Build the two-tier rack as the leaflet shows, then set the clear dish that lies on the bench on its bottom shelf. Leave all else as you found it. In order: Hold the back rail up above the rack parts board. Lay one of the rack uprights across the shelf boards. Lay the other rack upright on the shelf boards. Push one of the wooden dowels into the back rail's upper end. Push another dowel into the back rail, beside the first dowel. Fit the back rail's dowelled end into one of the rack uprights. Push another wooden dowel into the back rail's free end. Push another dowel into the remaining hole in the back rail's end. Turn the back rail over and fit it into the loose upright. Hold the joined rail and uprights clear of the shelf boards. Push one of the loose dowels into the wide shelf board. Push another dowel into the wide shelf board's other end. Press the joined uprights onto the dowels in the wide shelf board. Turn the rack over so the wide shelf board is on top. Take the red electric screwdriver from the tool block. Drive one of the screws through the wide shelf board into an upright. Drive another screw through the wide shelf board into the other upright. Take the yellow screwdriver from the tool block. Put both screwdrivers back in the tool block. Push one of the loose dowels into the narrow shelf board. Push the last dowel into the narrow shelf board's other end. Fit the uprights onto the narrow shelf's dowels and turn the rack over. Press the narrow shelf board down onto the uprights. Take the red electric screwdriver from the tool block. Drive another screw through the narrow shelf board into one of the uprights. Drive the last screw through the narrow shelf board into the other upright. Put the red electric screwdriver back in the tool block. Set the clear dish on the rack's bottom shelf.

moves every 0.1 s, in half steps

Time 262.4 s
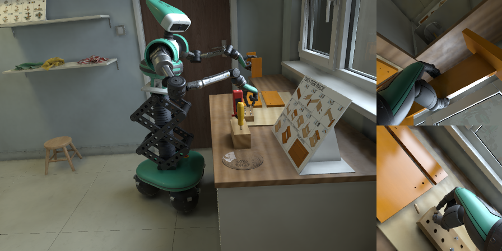C520 R583615640500600500598500518004t515534624i516561626m506544574r490540566l478539559e481573602 L621578778600499499499400500054t515488624i523420625m507419625r490457556l478458551e513566830

R498500501t500505500i500499499
Rt500505500
Rt500505500
Rt500502499i500499500
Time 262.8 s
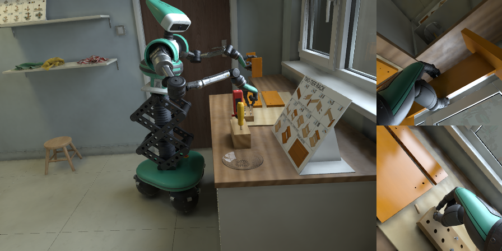C520 R582615640500600500598500518000t515538625i516560625m506544574r490540566l478539559e481573602 L621578778600499499499400500054t515488624i524419625m506419626r490457556l478458551e513566830

Rt501506498i501495499m500500498r500500499l501500499
Rt501507497i501493498m500500497r500500497l501500497
Rm500500497
Rm500500497r500500497l501500497
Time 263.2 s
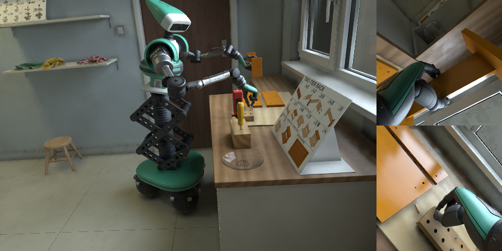C520 R582616640500600500598500518000t515539624i516558625m506544571r490540563l479539557e481573602 L621578778600499499499400500054t515488624i524419625m506419626r490457556l478458551e513566830

Ri500496499m500500497r500500497
Rt500504499i500498500m500500497l500501498
Rm500500497r500501498
R500498500m500500499
R500496500r500501500
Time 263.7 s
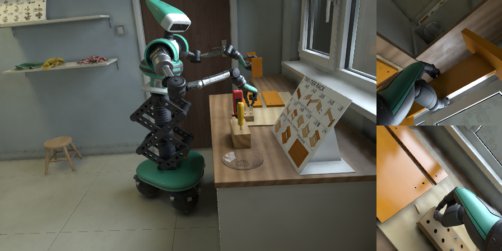C520 R583615640500600500598500518000t515539624i516558625m506544568r490541560l479540554e481573602 L621578778600499499499400500054t515488624i524419625m506419626r490457556l478458551e513566830

R500492500
R500488500
R499490498
R497492500
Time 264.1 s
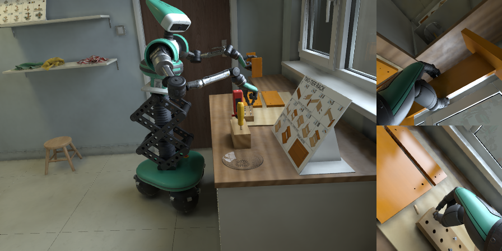C520 R583614640500600500598500518000t515539624i516559626m506544568r490541560l479540554e481572601 L621578778600499499499400500054t515488624i524419625m506419626r490457556l478458551e513566830

hold
Lt501471494i499518497m500517495
hold
hold
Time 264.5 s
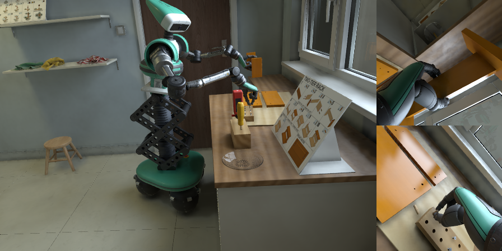C520 R583613640500600500598500518000t515539624i516559626m506544568r490541560l479540554e481572601 L621578778600499499499400500054t515488624i524419625m506419626r490457556l478458551e513566830

R500494500
R500490500
R500488500
R500488500
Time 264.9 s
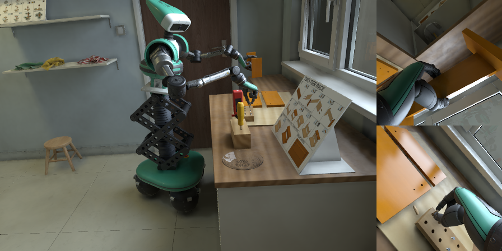C520 R583612640500600500598500518000t515539624i516559626m506544568r490541560l479540554e482572601 L621578778600499499499400500054t515488624i524419625m506419626r490457556l478458551e513566830

R500488500
R498488501500498500500
R497490500
R499494498
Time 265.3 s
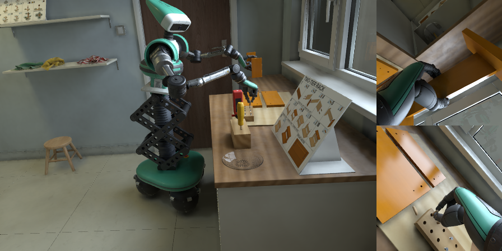C520 R583610640500600500598500519000t515539624i516559626m506544568r490541560l479540554e482571601 L621578778600499499499400500054t515488624i524419625m506419625r490457556l478458551e513566830

hold
R500500500
R501500502
R507496512502500499500
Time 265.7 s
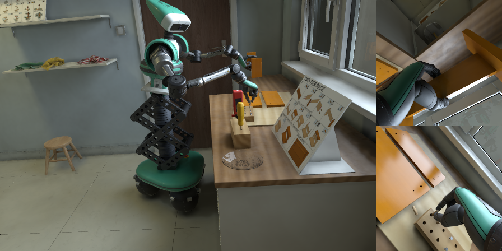C520 R583610640500600500598500519000t515539624i516559626m506544568r490541560l479540554e482571601 L621578778600499499499400500054t515488624i524419625m506419625r490457556l478458551e513566830

R516492526503500497500
R524496540505500496500
R532502549505500496500
R536506551505500496500i501496499
